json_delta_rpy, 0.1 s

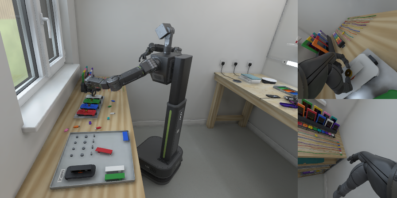R 481 -266 1083, 0 -1 -100, 100 0 0, 81, tips 13 -11 103, 20 90 104, 5 89 105, -8 34 55, -18 33 50. L 561 373 843, -1 0 -100, -68 73 1, 11, tips 9 -23 91, 22 -55 92, 5 -38 60, -9 -34 54, -18 -34 48. Base. Camera -651 1342 1525, 48 -77 -42, -82 -56 8

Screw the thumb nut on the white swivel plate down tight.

{"right": {"grip": 0.99}, "left": {"grip": 0.16, "thumb": {"thumb_x": 0.7, "thumb_y": -0.8, "thumb_z": -1.0}, "index": {"index_x": 0.2, "index_y": 1.1, "index_z": -0.9}}}
